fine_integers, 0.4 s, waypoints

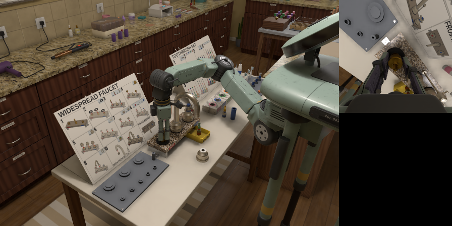R 542 307 949, 0 0 -100, 90 -43 -1, 34. Base. Camera -209 918 1664, 64 -55 -54, -65 -76 0
54201,30663,94925,-26519,-16751,34,3391,0,0,0

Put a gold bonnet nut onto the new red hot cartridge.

54004,30840,94824,-26561,-16722,21,2439,-27,16,-3
